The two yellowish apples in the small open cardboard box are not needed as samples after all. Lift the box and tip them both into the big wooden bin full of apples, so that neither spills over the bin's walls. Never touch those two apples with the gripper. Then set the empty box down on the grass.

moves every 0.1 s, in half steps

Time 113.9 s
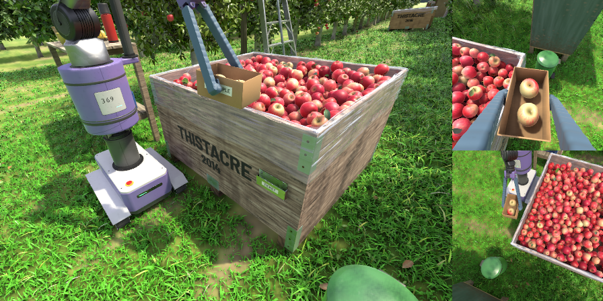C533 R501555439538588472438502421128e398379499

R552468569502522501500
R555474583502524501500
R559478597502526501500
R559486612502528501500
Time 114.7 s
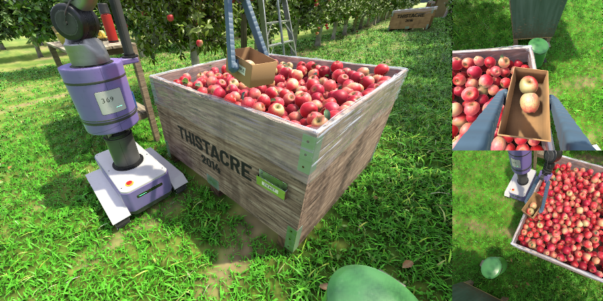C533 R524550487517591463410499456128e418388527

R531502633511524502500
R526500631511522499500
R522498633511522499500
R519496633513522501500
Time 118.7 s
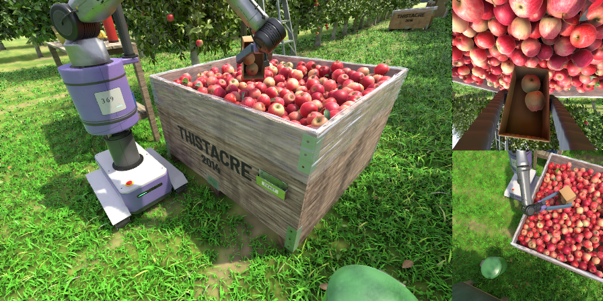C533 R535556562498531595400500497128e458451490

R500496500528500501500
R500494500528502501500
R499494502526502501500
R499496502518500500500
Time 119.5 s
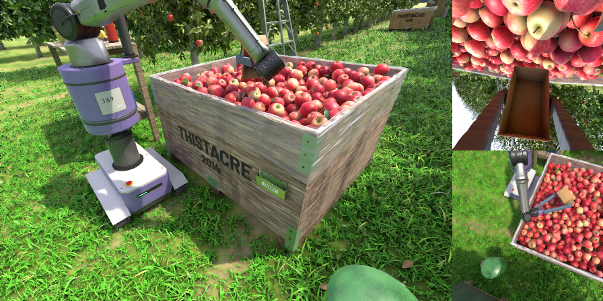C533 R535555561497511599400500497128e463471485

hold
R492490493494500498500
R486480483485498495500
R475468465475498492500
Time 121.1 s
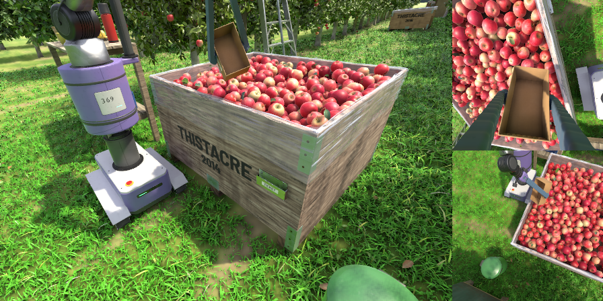C533 R500541509512586550408528474128e412389494

R430512386446488482500
R426520375443488483500
R427530373442486481500
R429540377443486483500
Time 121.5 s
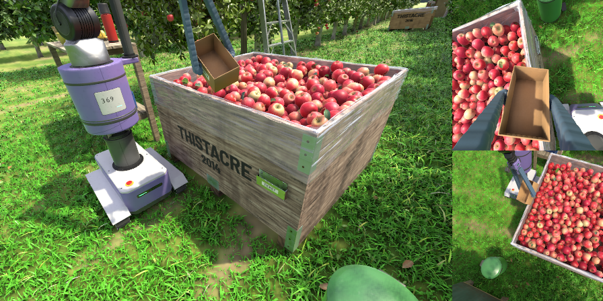C533 R485546482524596516415528456128e390374502

R435552388448486487500
R443562398452484488500
R451570404455484490500
R459582416461484493500
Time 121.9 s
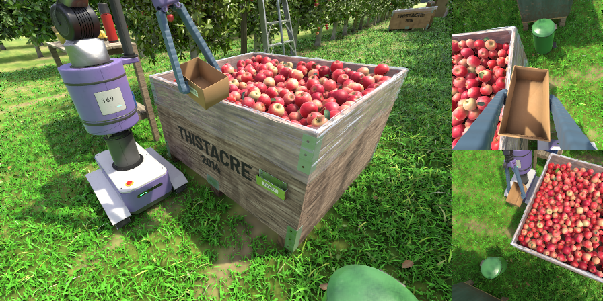C533 R473560460533593488423519439128e384371503

R468594427466482494500
R471604435470482495500
R471608445477482496500
R480600453480486499500
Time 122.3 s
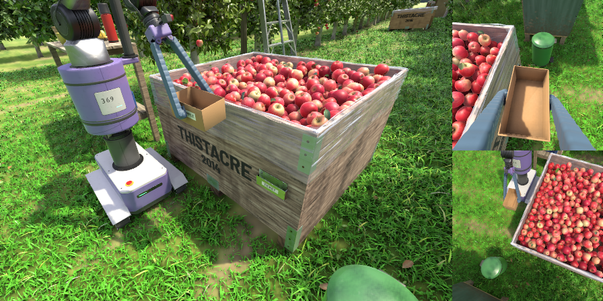C533 R468582448540588475433509426128e399382492

R485598468483486498500
R487598475487486499500
R490596481490486499500
R491596486492488501500
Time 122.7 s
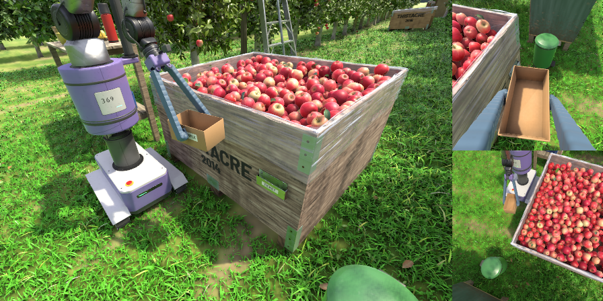C533 R465603443543586472441503419128e417401475

R489598491493488499500
R489598491494486498500
R487598491496486499500
R488598495498488499500
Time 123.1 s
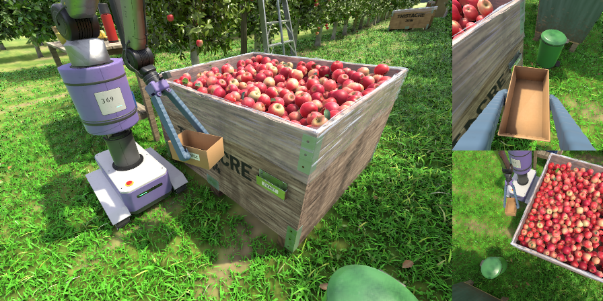C533 R463625441547584473450500413128e429426459

R489600498498488499500
R486602498498488499500
R484606500498488499500
R483610501500486497500
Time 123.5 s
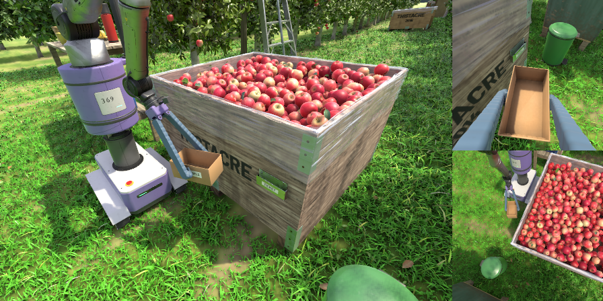C533 R460648440550584477458500409128e434453444

R482614500500486497500
R480618501500486500500
R479626506500486500500
R479630506501484498500
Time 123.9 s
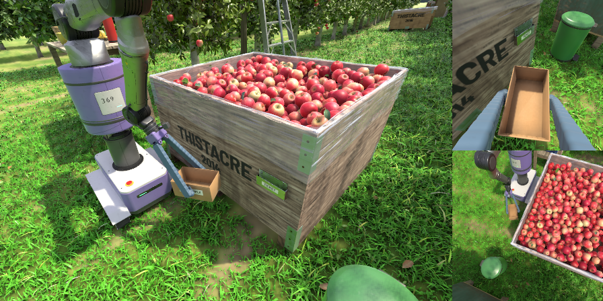C533 R456676441553583483468500405128e431484431

R479634506501484498500
R479636506500484500500
R479638506500486500500
R479642506500486500500
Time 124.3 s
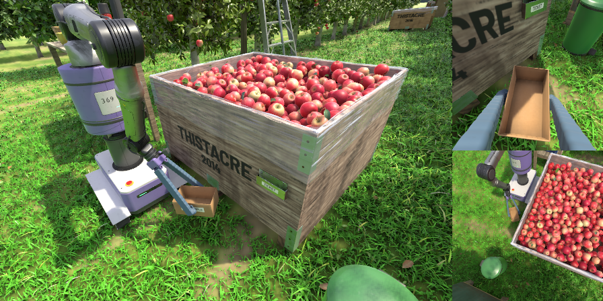C533 R452706442555583490480501402128e421515421

R481644507500486500500
R483642507499486502500
R486628504499488502500
R490608502499490502500
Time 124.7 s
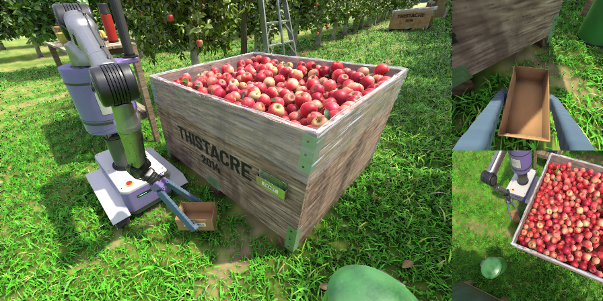C533 R449736443556582496491502400128e410543420

R493584502499494502500
R496564502496496502500
R497546500496496502500
R499530502
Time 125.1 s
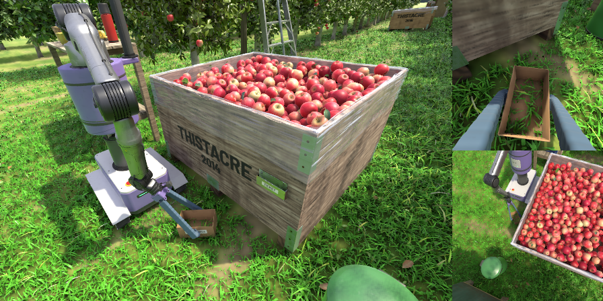C533 R448750443556582497495500400128e405557423

R500514500
R499506502
hold
hold
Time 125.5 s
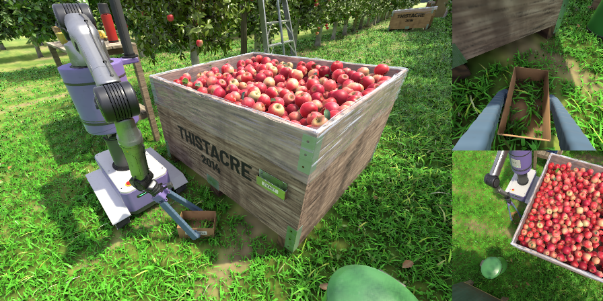C533 R448751443556583497495500400128e405559424

R500500500500500500527
hold
hold
hold
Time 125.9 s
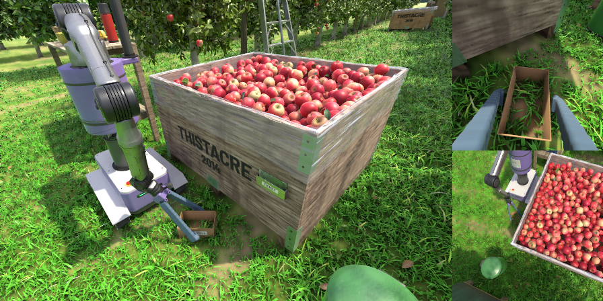C533 R448752443556583497495500400155e405559424

R497486500500500500535
R496470499
R492446501
R486420501
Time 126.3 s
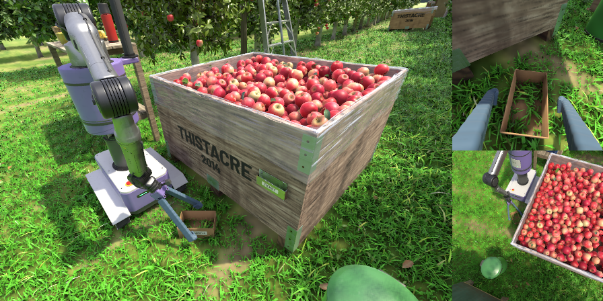C533 R447744443556583497495500400190e406554422

R482398500
R477390502
R476388503
R475392502
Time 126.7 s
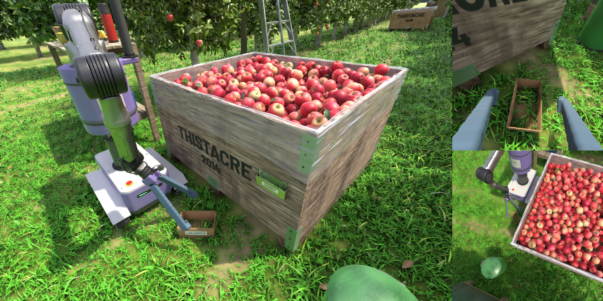C533 R442724443555583496494500400190e405535414

R477410502
R483436501
R490462502
hold
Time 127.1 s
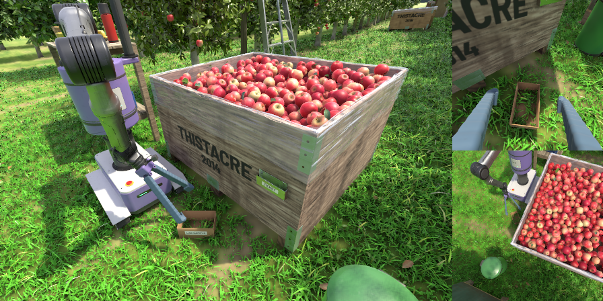C533 R438710443555583497494500400190e403523409

hold
R500498500
hold
hold
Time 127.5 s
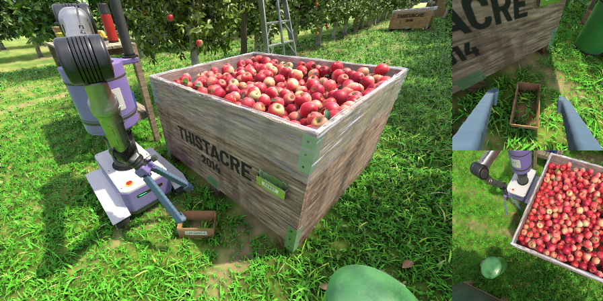C533 R438710443556583497495500400190e402522409

hold
hold
hold
hold
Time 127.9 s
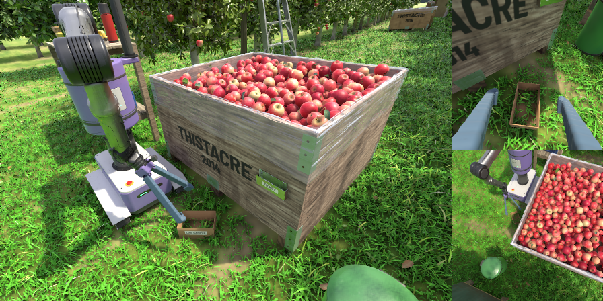C533 R438710443556583497495500400190e402523409

hold
hold
hold
hold
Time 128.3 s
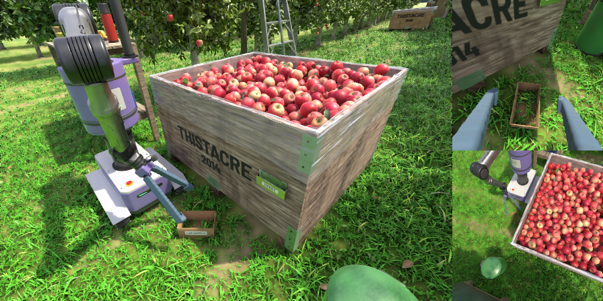C533 R438710443556583498495500400190e402523409

hold
hold
hold
hold
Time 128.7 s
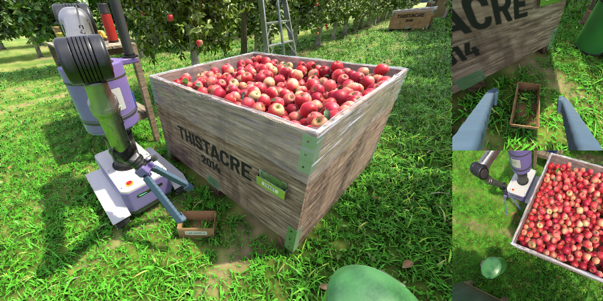C533 R438710443556583498495500400190e402523409

done
